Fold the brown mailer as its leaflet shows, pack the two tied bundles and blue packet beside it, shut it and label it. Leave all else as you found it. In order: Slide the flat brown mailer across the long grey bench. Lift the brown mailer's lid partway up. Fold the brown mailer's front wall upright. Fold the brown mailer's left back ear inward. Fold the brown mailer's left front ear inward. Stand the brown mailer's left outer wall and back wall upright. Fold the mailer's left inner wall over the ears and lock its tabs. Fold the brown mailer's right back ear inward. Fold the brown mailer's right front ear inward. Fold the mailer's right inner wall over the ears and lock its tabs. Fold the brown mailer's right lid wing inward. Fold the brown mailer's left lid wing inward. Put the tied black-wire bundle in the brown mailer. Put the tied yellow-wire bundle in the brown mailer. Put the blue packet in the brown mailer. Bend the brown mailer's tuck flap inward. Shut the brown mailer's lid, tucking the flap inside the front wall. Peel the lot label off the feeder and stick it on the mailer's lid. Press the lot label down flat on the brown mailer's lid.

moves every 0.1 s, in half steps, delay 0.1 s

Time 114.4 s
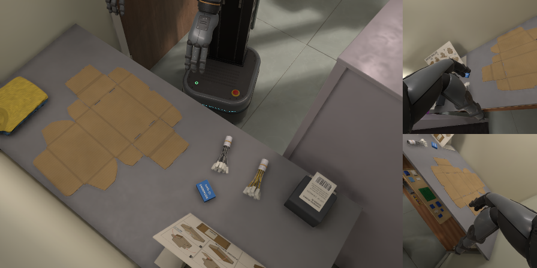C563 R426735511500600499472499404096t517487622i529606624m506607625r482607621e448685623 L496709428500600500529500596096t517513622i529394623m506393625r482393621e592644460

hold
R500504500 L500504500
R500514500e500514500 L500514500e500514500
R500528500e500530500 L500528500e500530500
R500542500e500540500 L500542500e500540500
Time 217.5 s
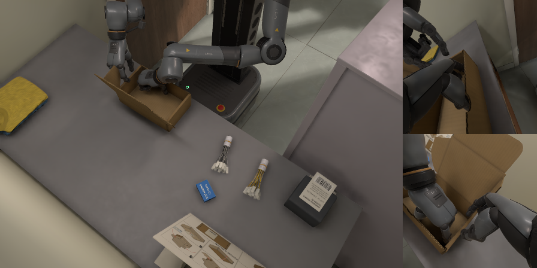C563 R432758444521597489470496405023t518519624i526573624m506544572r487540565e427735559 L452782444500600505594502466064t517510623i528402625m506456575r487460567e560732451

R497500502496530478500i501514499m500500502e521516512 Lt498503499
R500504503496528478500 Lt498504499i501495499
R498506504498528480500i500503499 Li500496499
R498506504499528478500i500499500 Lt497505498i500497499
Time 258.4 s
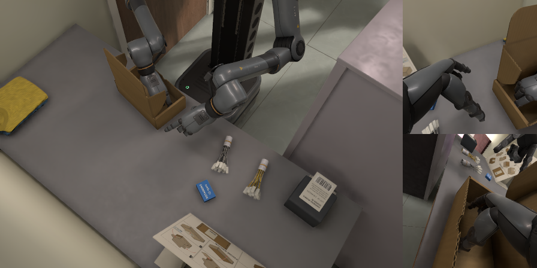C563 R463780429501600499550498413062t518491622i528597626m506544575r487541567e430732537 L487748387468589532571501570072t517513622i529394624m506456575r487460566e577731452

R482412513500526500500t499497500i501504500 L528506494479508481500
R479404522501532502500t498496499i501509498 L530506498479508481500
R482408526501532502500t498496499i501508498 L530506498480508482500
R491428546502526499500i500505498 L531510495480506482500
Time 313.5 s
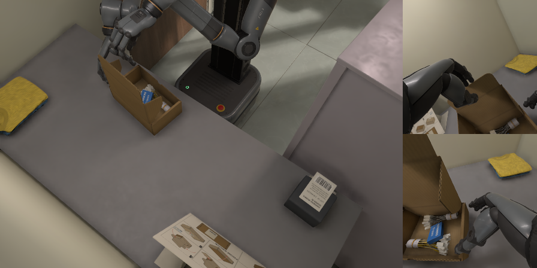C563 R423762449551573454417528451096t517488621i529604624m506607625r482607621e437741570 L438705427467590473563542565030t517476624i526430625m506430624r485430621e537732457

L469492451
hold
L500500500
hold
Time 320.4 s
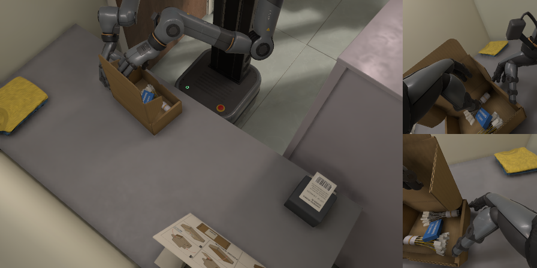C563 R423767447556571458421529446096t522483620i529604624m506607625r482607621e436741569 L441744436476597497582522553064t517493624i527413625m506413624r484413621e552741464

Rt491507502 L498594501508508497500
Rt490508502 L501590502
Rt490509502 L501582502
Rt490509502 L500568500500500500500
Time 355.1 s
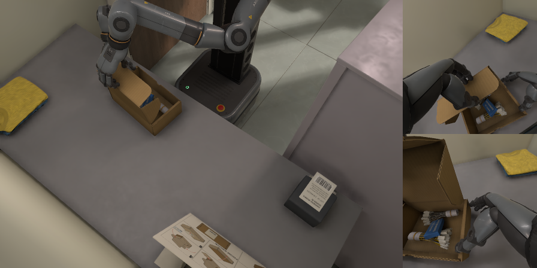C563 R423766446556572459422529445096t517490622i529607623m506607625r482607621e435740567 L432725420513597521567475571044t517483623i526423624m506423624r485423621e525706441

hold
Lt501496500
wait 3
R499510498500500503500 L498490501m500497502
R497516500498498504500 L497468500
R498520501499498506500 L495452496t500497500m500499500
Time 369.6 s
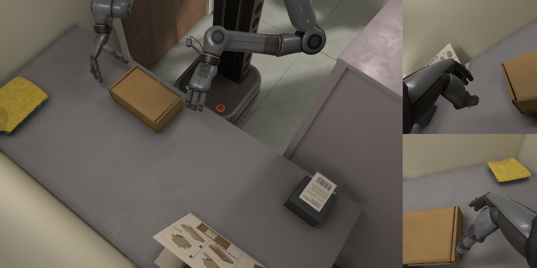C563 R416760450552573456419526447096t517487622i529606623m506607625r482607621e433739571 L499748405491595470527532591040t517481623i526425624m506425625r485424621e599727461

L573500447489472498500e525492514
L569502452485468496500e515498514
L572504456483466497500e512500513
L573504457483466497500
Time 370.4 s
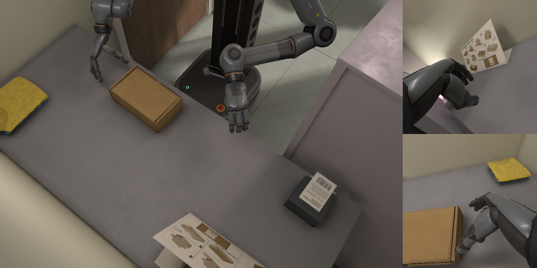C563 R416760450552573456419526447096t517487622i529606623m506607625r482607621e433739571 L531749384512586451486550585040t517481623i526425624m506425625r485424621e604726467

L573506457483466497500
L571510458483468497500e493504497
L569512462484468495500e491502491
L566514465484468492500e486504491
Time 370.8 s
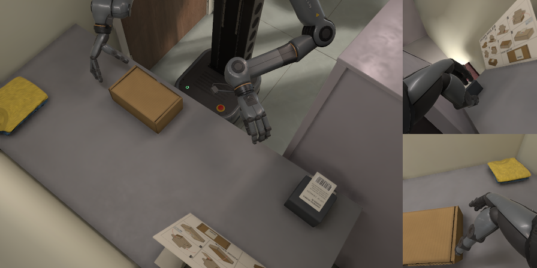C563 R416760450552573456419526447096t517487622i529606623m506607625r482607621e433739571 L545750376524581447469559575040t517481623i526425624m506425625r485424621e603727467

L562516470485468489500e480508490
L562518473485470486500
L563520471485470486500
L563520471483468487500
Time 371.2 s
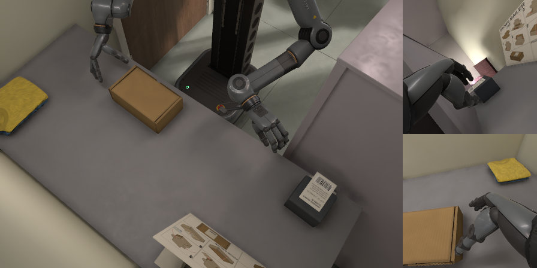C563 R416760450552573456419526447096t517487622i529606623m506607625r482607621e433739571 L560753369543572446459569559040t517481623i526425624m506425625r485424621e600728465

L562520473483468487500
L550516476487476489500
L526510488494488495500
hold
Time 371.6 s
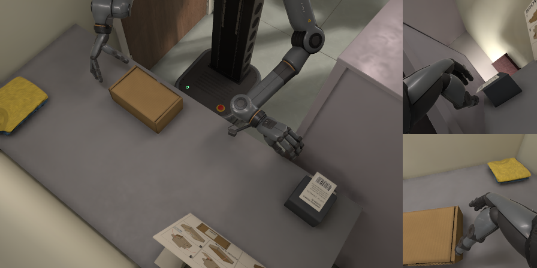C563 R416760450552573456419526447096t517487622i529606623m506607625r482607621e433739571 L574757363561561450454579540040t517481623i526425624m506425625r485424621e593730461

hold
hold
hold
hold
L503498500
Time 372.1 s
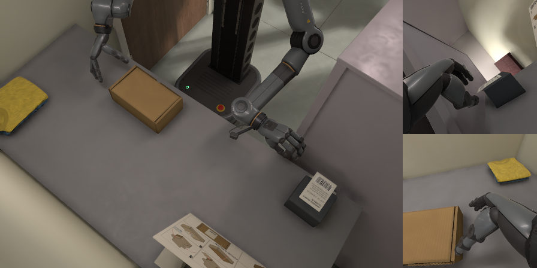C563 R416760450552573456419526447096t517487622i529606623m506607625r482607621e433739571 L574757363561561450454579540040t517481623i526425624m506425625r485424621e593730461

hold
hold
hold
L521516492494500495500
L541532482489498488500
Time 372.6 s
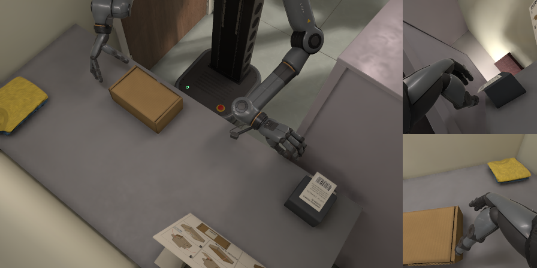C563 R416760450552573456419526447096t517487622i529606623m506607625r482607621e433739571 L575757363561561450454579540040t517481623i526425624m506425625r485424621e593730462

L549538479489498488500
L544530478491500491500
L540524481494500495500
L536516481495500496500
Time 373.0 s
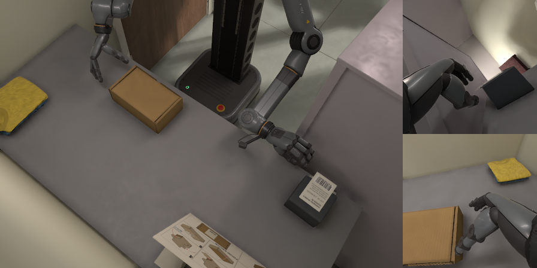C563 R416760450552573456419526447096t517487622i529606623m506607625r482607621e433739571 L585764358566551446461586533040t517481623i526425624m506425625r485424621e592730460

L522508489e504492492
hold
L500498500
hold
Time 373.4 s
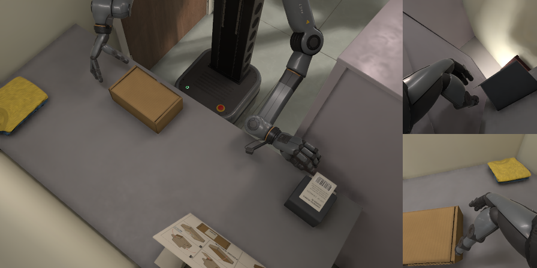C563 R416760450552573456419526447096t517487622i529606623m506607625r482607621e433739571 L589766356567550445462587532040t517481623i526425624m506425625r485424621e592729459

hold
hold
L515500489
L526500478
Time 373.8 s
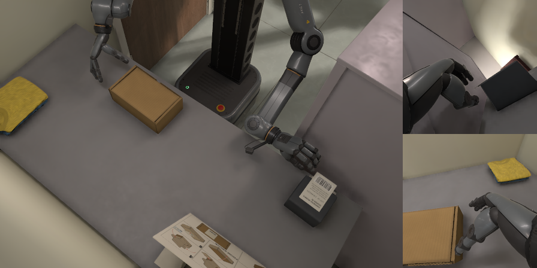C563 R416760450552573456419526447096t517487622i529606623m506607625r482607621e433739571 L589766356567550445462587532040t517481623i526425624m506425625r485424621e593729459

L533498474
L533500474
L534500475
L533498474
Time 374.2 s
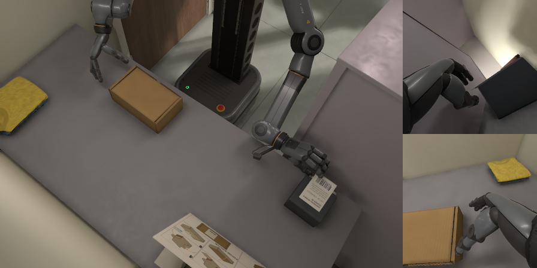C563 R416760450552573456419526447096t517487622i529606623m506607625r482607621e433739571 L596766350567550445462587532040t517481623i526425624m506425625r485424621e592728457

L533498474
L530500476
L518500487
L506498495
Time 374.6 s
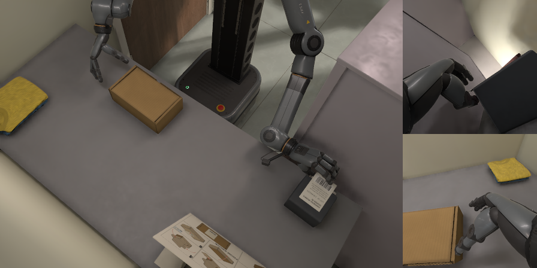C563 R416760450552573456419526447096t517487622i529606623m506607625r482607621e433739571 L603766345567550445462587532040t517481623i526425624m506425625r485424621e591726455

hold
hold
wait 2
Lt500495500i500504500m500505499r500505500
Lm500505499
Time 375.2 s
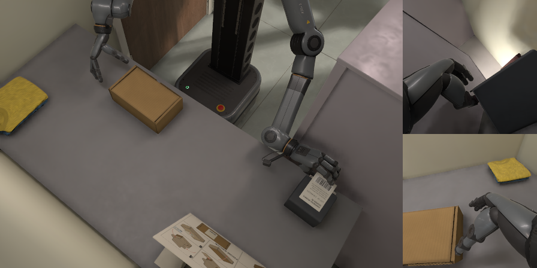C563 R416760450552573456419526447096t517487622i529606623m506607625r482607621e433739571 L603765345567550445462587532040t517481623i526425624m506425625r485424621e591726454

Lm500505500r500505500
Lt500496500i500504500m500504500r500506500
Lm500504500r500506500
Lt500497500i500503500m500505500r501506500
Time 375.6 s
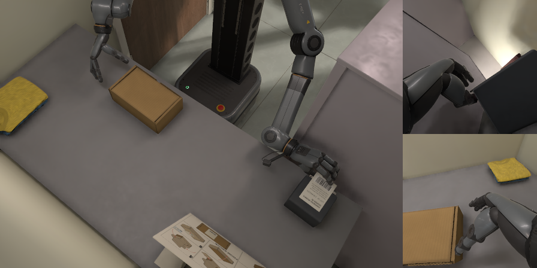C563 R416760450552573456419526447096t517487622i529606623m506607625r482607621e433739571 L603765345567550445462587532028t517476623i526430624m506432624r486432621e591726454

Lt500497500i500503500m500504500r501506500
Lt500496500i500503500m500504500r501506500
Li500503500m500505500r501506500
Lt500496500i500503500r501506500
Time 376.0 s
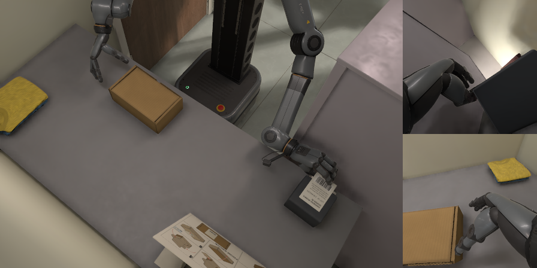C563 R416760450552573456419526447096t517487622i529606623m506607625r482607621e433739571 L603765345567550445462587532020t517472623i525434624m506437624r486439621e591726454

Lt500496500i500503500m500504500r501506500
Lt500496500i500503500m500505500r501506500
Lt500496500i500504500
Lt500496500m500505500r500503499
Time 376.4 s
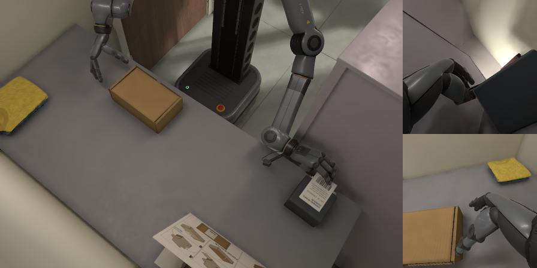C563 R416760450552573456419526447096t517487622i529606623m506607625r482607621e433739571 L603765345567550445462587532011t517468623i525437624m506443624r487447622e591726454

Lt500496500i500504500m500505500
Lt500496500i500504500
Lt500501500i500504500m500500499
Lt500501500i500504500m500499500
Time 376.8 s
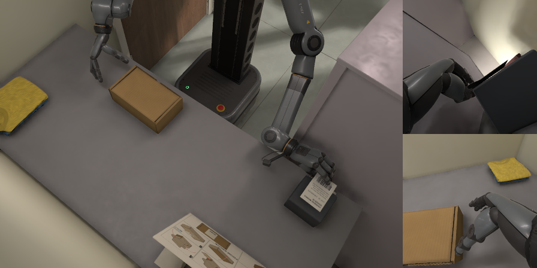C563 R416760450552573456419526447096t517487622i529606623m506607625r482607621e433739571 L603765345567550445462587532003t517464624i525442624m506447625r487449621e591726454

Li500504500m500498500
Lt500501500i500504500
Lt500499500
Lt500494499i500501500m500501500r500502500
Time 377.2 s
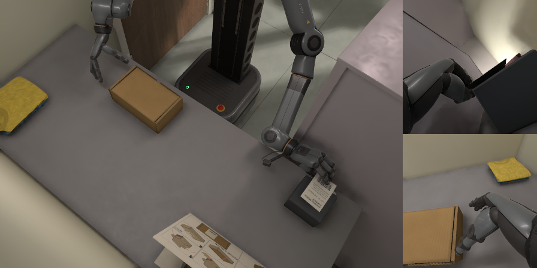C563 R416760450552573456419526447096t517487622i529606623m506607625r482607621e433739571 L603765345567550445462587532003t517465624i524446625m506446624r487449621e591726454

Lt501490497i500502498m500503499
Lt501488496i500504497
Lt501491497i500506497m500503498
Li499507498m500504499r500501500
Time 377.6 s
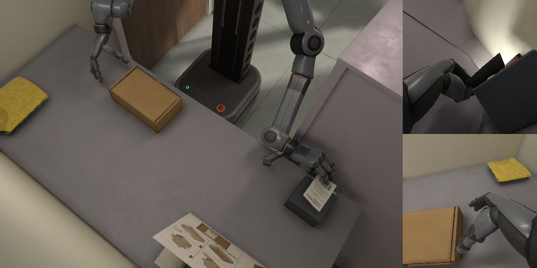C563 R416760450552573456419526447096t517487622i529606623m506607625r482607621e433739571 L603765345567550445462587532000t517460622i524446624m506447624r487451621e591726454

hold
hold
Lm500503498
hold
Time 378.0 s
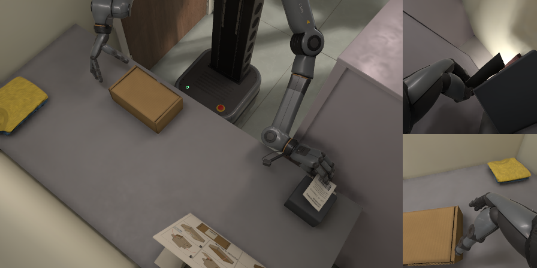C563 R416760450552573456419526447096t517487622i529606623m506607625r482607621e433739571 L603765345567550445462587532000t517460622i524447624m506448625r487451621e591726454

L500500500
L500496500
L500492500
L500488500
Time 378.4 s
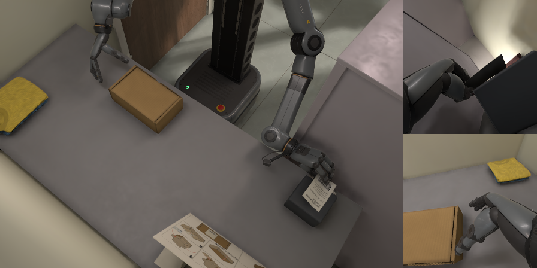C563 R416760450552573456419526447096t517487622i529606623m506607625r482607621e433739571 L603765345567550445462587532000t517460622i524447624m506448624r487451621e591726455

L500488500
hold
hold
hold
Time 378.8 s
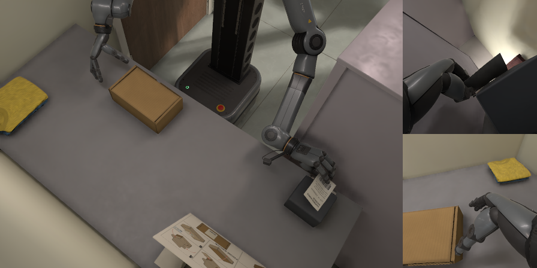C563 R416760450552573456419526447096t517487622i529606623m506607625r482607621e433739571 L603763345567550445462587532000t517460622i524447624m506447624r487451621e593725455

L496472501501500502500
L491442501502502503500
L481426504504504505500
L470426507506506505500
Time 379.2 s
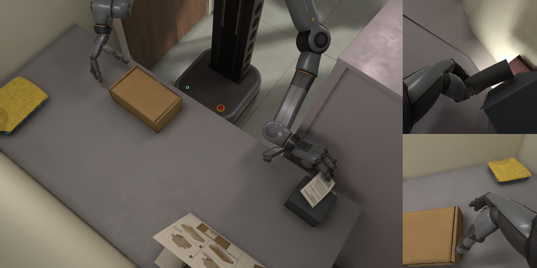C563 R416760450552573456419526447096t517487622i529606623m506607625r482607621e433739571 L601753345565552445460585534000t517460622i524447624m506447624r487451621e598723456

L454426508509508509500e531476505
L439428512511512512500e527476503
L429436517512516513500e521482505
L424448525513518511500e517490507
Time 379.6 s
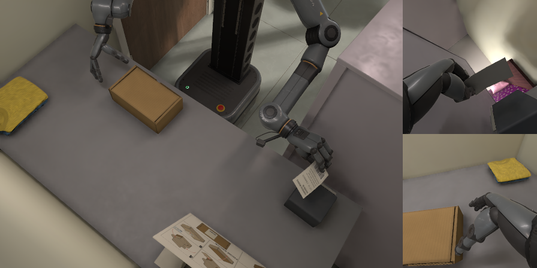C563 R416760450552573456419526447096t517487622i529606623m506607625r482607621e433739571 L590740347557560444457580542000t517460622i524447624m506447624r487451621e603719457

L423466536510524507500
L418482544509530506500
L418492547508532504500
L416494548508534504500e520492518
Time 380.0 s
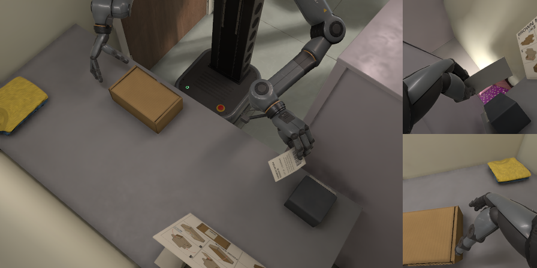C563 R416760450552573456419526447096t517487622i529606623m506607625r482607621e433739571 L570734356541568439464573558000t517460622i524447624m506447624r487451621e608718461

L415496549510534503500e519490513
L415496549510534503500e514492509
L416496548508534504500e509496509
L415494549508534504500e506496505
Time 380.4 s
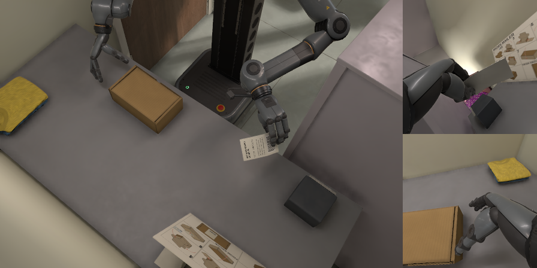C563 R416760450552573456419526447096t517487622i529606623m506607625r482607621e433739571 L554733365525572436477569568000t517460622i524447624m506447624r487451621e611716463

L416496548508534504500e504496502
L421496545508532504500e500498500
L451498528505520504500e500498500
Lt502493498m500504498
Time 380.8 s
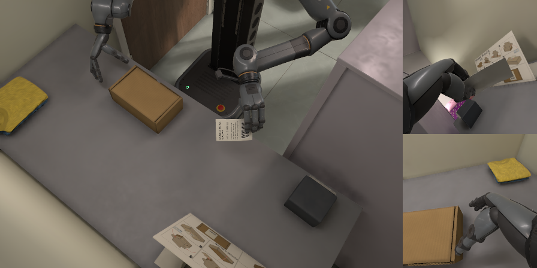C563 R416760450552573456419526447096t517487622i529606623m506607625r482607621e433739571 L536732375508576436492565576000t517460622i524447624m506447624r487451621e612716464

L500500500
hold
hold
hold
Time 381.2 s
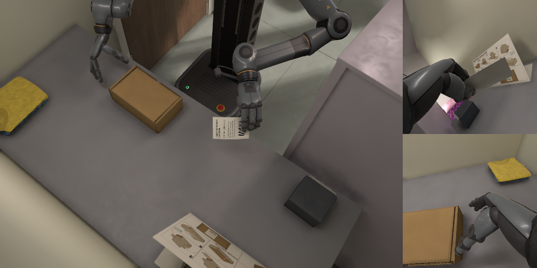C563 R416760450552573456419526447096t517487622i529606623m506607625r482607621e433739571 L535732376507577436492564576000t517460623i524447624m506448624r487451621e612715464

R502496499497496512500
R504494499496490525500
R506492498495488531500
R506492498495490531500
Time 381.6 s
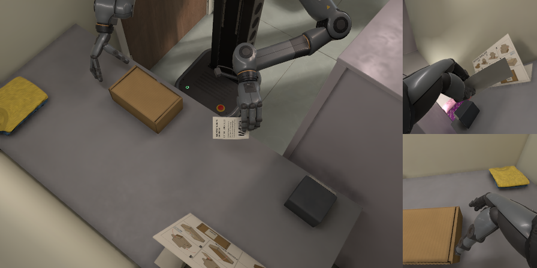C563 R416759449545578457419515443096t517487622i529606623m506607625r482607621e433739572 L535732376507577436492564576000t517460623i524447624m506448624r487451621e612715464

R506494498495490531500
R504494499495490531500
R504494499495488531500
R506494498493488532500
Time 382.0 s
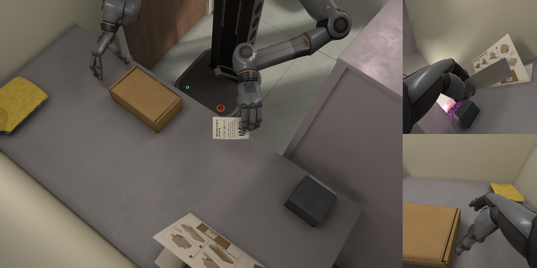C563 R417758449529585456422494437096t517487622i529606623m506607625r482607621e433739574 L535732376507577436492564576000t517460623i524447624m506448624r487451621e612715464

R506496498493490532500
R504498499495490531500
R504500499495490531500
R507504500495490531500e503500510
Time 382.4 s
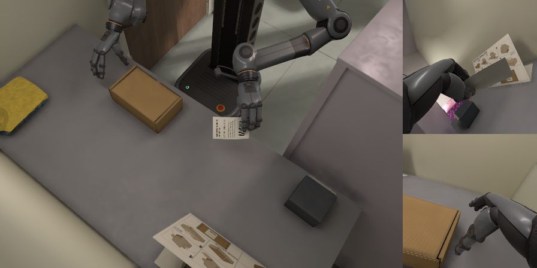C563 R417757449511588455431474432096t517487622i529606623m506607625r482607621e434739576 L535732376507577436492564576000t517460623i524447624m506448624r487451621e612715464

R516520495497490530500
R527536490500490527500
R542530487501490519500
R554512483501488509500
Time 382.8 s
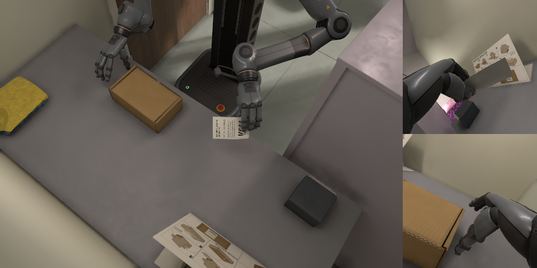C563 R422763447495589454445459427096t517487622i529606623m506607625r482607621e438741577 L535732376507577436492564576000t517460623i524447624m506448624r487451621e612715464

R556500482502488503500
R556498479501488502500
R558500481501488502500
R558500481501488502500
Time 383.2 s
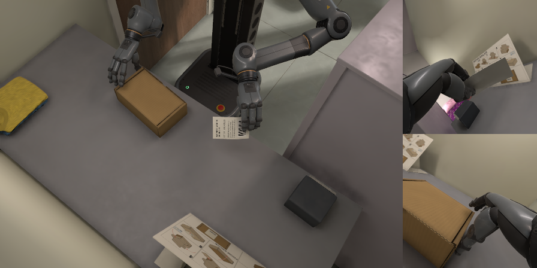C563 R433763443497589455452459423096t516487622i529606623m506607625r482607621e440742574 L535732376507577436492564576000t517460623i524447624m506448624r487451621e612715464

R556498479500486500500t501500500e498500480
R555500480501486502500e494498477
R555500480501484502500
R555500477501484502500t501501501
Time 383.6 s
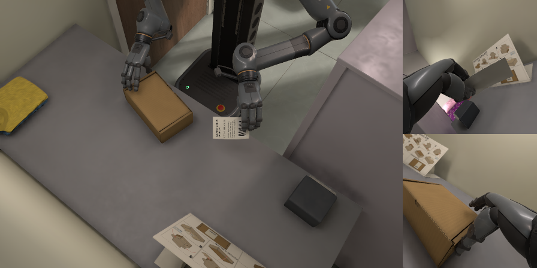C563 R446763438501590455462459417096t517486621i529606623m506607625r482607621e440743568 L535732376507577436492564576000t517460623i524447624m506448624r487451621e612715464

R555498477501484502500 L500500500
R555500477501482502500
R555500477500482500500
R554500478500484500500
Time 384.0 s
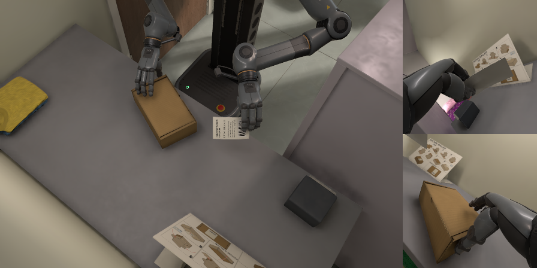C563 R457763434504590456472459413096t517487622i529606623m506607625r482607621e440743564 L535732376507577436492564576000t517460623i524447624m506448624r487451621e612715464

R554500478501484502500 Lt501494498i500506497m500505497
R551500478501482502500
R550500476501482502500e489490464
R548500475501482502500
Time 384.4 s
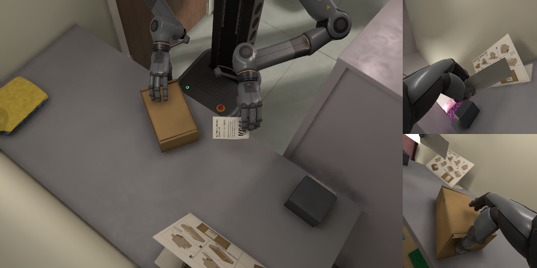C563 R469763429509590458483460410096t517487622i529606623m506607625r482607621e440742557 L535732376507577436492564576000t517461623i524448623m506448624r487451621e612715464

R548500475501482502500
R550500476501480502500
R548500478501480502500
R544500478501484502500
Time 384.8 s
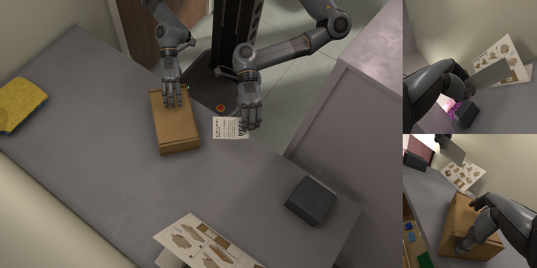C563 R480763424513591461497461408096t517487622i529606623m506607625r482607621e438740549 L535732376507577436492564576000t517461623i524448623m506448623r487451621e612715464

R529500486501490502500t500501500
R511498495500496500500
R500500500
hold
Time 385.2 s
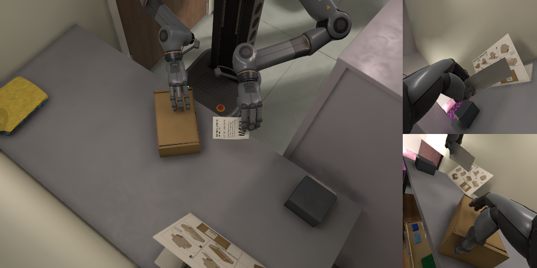C563 R485763421515591462503461408096t517487622i529606623m506607625r482607621e438739543 L535732376507577436492564576000t517461623i524448623m506448623r487451621e612715464

hold
hold
hold
R500498500
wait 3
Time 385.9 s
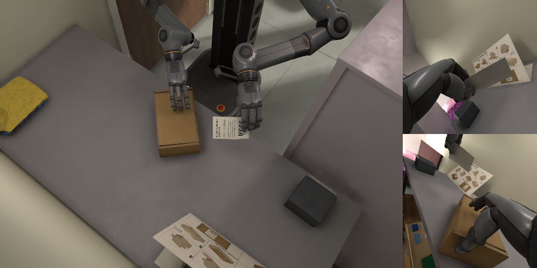C563 R485763421515591462503461408096t517487622i529606623m506607625r482607621e438739543 L535732376507577436492564576000t517461623i524448623m506448623r487451621e612715464

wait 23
R498494504 L497500502
R488470514 L482506513496500498500
R474444522 L463510524492500496500
R460432517500498500500 L455512530488498494500
R451440504503494500500 L453512531488498494500
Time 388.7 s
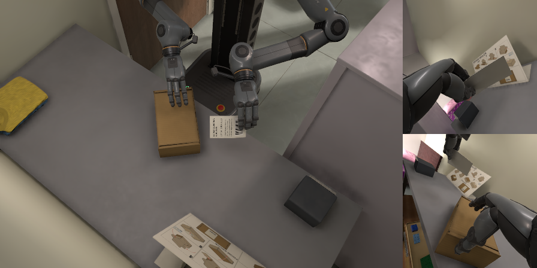C563 R482757424515591462503461408096t517487622i529606623m506607625r482607621e435737545 L532733378508575434493567574000t517461623i524448623m506448623r487451621e609718463

R449462495506482505500 L453514531489500495500t500493498i500505498m500504498e469524491
R448484493509472509500 L455514530489500495500e469522491
R444496494510470507500 L456514532489500495500e465524493
R442500495510470507500 L456514532489500495500
